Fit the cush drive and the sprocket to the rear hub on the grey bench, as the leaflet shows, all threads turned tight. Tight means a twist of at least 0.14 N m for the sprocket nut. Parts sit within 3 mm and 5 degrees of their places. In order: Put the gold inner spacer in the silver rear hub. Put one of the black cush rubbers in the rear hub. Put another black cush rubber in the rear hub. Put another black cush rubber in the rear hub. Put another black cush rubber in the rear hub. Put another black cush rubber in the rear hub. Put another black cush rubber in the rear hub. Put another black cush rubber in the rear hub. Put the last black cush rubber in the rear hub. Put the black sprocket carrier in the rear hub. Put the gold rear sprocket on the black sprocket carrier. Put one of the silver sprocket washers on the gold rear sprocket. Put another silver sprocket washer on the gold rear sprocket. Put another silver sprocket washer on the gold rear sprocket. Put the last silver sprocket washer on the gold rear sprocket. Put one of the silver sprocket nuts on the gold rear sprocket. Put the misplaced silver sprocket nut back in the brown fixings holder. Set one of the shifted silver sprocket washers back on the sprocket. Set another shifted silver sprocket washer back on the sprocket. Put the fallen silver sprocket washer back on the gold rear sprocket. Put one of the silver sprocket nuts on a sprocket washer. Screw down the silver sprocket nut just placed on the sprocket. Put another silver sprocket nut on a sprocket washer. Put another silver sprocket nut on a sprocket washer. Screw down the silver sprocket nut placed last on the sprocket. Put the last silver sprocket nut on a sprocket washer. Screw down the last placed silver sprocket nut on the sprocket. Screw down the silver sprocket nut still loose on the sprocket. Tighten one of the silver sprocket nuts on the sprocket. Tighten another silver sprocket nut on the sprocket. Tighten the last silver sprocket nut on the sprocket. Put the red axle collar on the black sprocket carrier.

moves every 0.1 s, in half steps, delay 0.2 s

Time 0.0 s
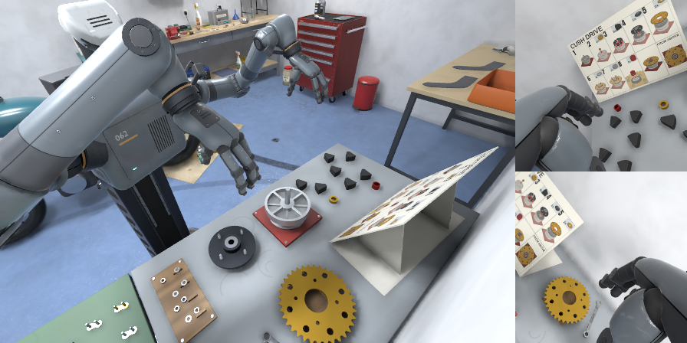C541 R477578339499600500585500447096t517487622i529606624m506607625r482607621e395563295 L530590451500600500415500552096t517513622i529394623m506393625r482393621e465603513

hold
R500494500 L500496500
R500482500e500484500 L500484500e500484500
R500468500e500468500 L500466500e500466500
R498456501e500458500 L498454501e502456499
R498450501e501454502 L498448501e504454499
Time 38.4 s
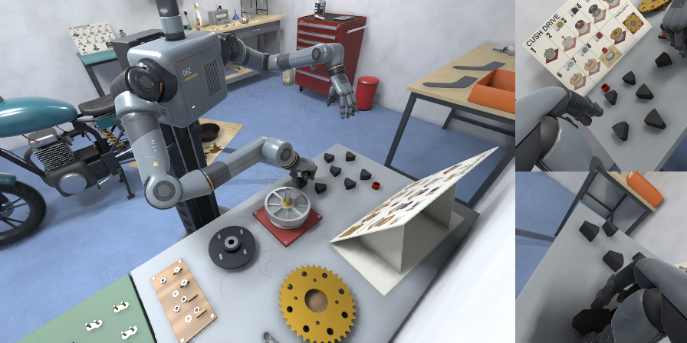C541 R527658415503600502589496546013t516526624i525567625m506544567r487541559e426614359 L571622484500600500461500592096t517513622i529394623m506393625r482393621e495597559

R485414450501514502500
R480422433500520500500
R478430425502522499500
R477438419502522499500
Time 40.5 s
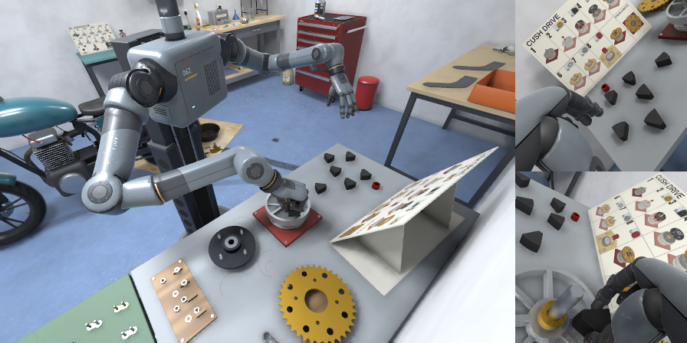C541 R514643368505600501600495506013t516526624i525567625m506544565r487542558e400603347 L571622484500600500461500592096t517513622i529394623m506393625r482393621e495597559

R500510500
R500510500
R500510500
R500510500
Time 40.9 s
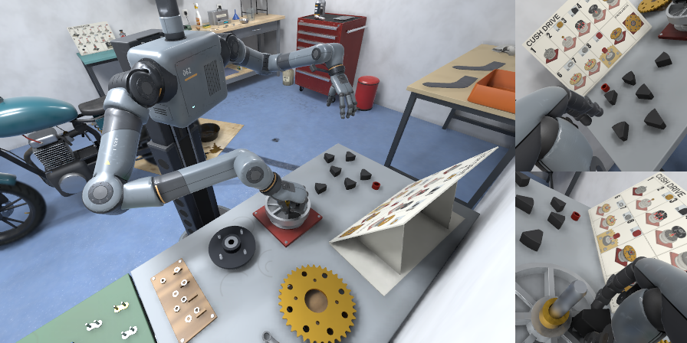C541 R514645368506600501600494506013t516526624i525566625m506544565r487542558e399604348 L571622484500600500461500592096t517513622i529394623m506393625r482393621e495597559

hold
hold
hold
Rt501503499i500497499
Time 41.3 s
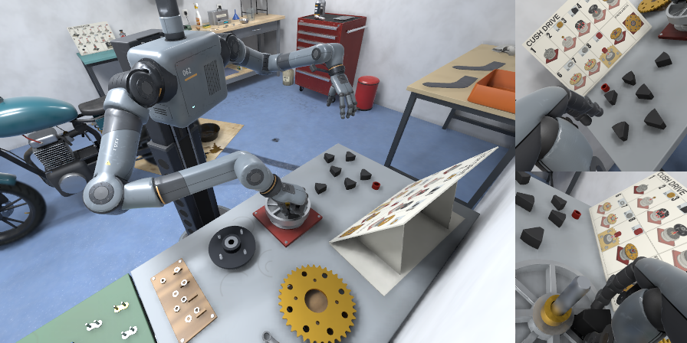C541 R514647368506600501600494506012t516526624i525566625m506544565r487542558e399604348 L571622484500600500461500592096t517513622i529394623m506393625r482393621e495597559

Rt500499500i500499500
Ri500501500
Rt500499500i500502500
Rt500498500i500503500
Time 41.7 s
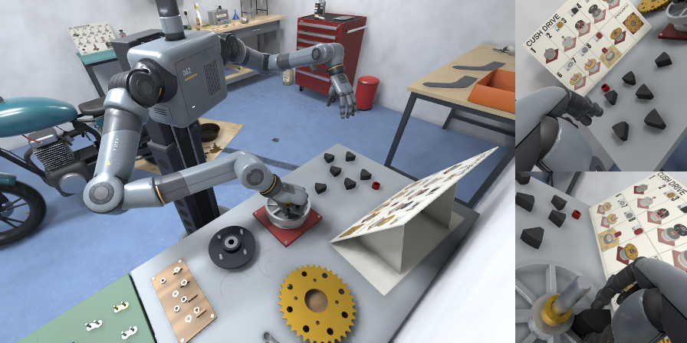C541 R514647368506600501600494506014t516525624i525566625m506544565r487542558e399604348 L571622484500600500461500592096t517513622i529394623m506393625r482393621e495597559

Rt500497500i500503500
Rt500496500i500504500m500500504r500499503
Rt501498500m500500506r500499505
Rm500500506r500499506
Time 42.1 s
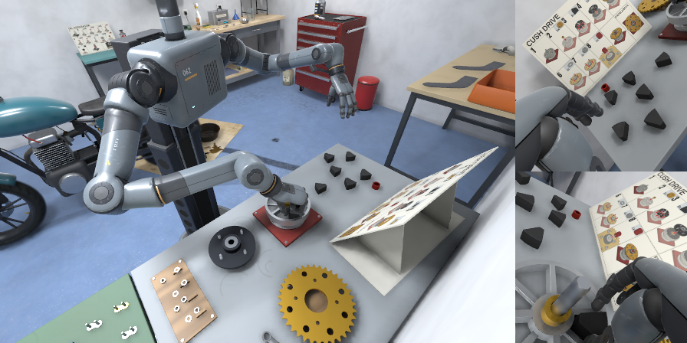C541 R514647368506600501600494506017t516523624i526569625m506544565r487542558e399604348 L571622484500600500461500592096t517513622i529394623m506393625r482393621e495597559

Rm500500506r500499505
hold
Rm500500503r500500502
Rr500500501
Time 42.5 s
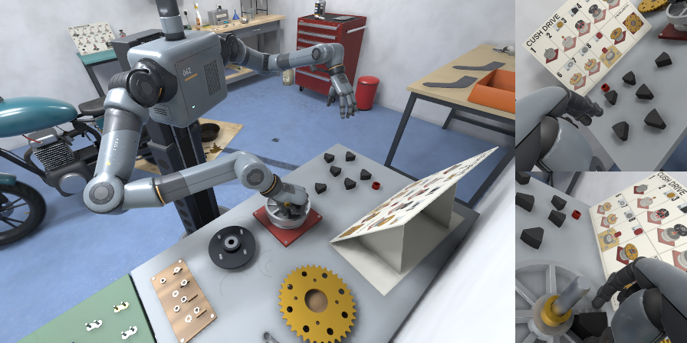C541 R514647368506600501600494506021t517521624i526572625m506544571r487541564e399604349 L571622484500600500461500592096t517513622i529394623m506393625r482393621e495597559

Rm500500501
hold
Lm500501500
Lm500515500r501508501
Lm500547486r503537497
Li500501500m500556466r505563472
Lm500545454r504557453
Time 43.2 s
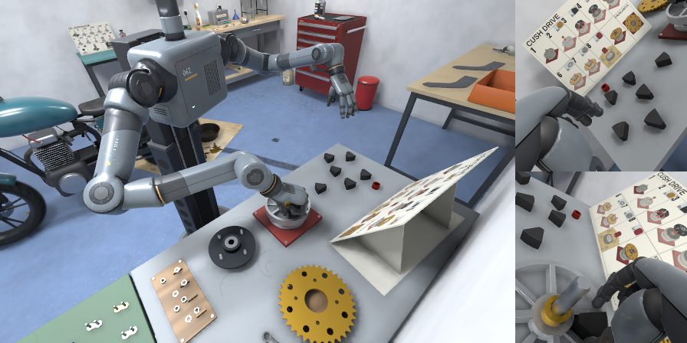C541 R514647368506600501600494506021t517521624i526572625m506544575r487540566e399604349 L571622484500600500461500592096t517513622i529394623m506396625r482394621e495597559

Lm500520463r502531450
Lm500506481r500507470
Lr500499489
Lm500501498r500499496
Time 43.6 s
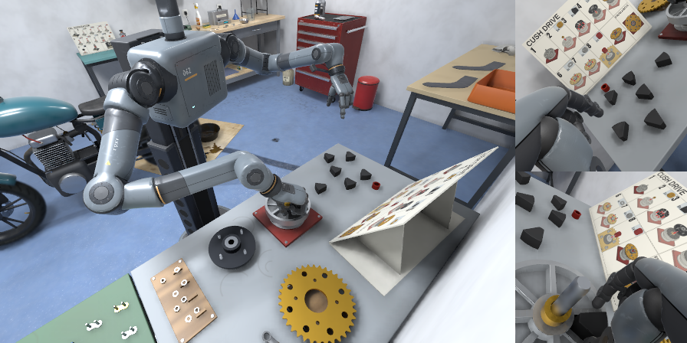C541 R514647368506600501600494506021t517521624i526572625m506544575r487540566e399604349 L571622484500600500461500592072t517513622i529395624m506455582r487460579e495597559

R500486500 L499490498500502500500t500495502i499510502
R500462500e505480486 L498472492500504500500t500489502i498516502
R500436500 L496472478500512500500i499515501
R498414499 L494494460500524500500t500490501i499511500
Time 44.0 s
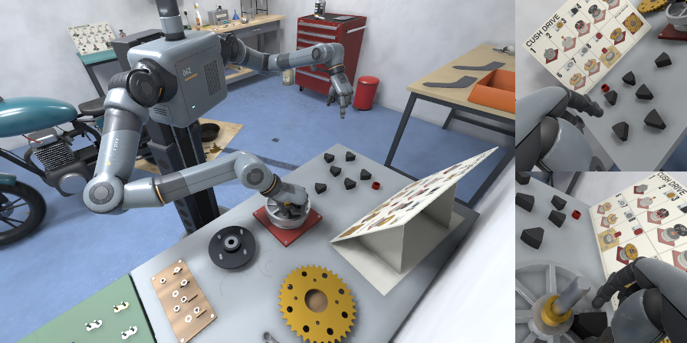C541 R514646368506600501600494506021t517521624i526572625m506544575r487540566e399604348 L571621484500600500462500592069t517512622i529397624m506456575r487459567e495596559

R487414483501498502500 L493518448498532501500t500489500i499510500
R469428454501494502500 L493530444498536501500t500490500i499511500
R455454431501492502500 L493536442498536501500t500490500i500504500
R444478420499492502500 L490538440498534501500t500490500i500504500
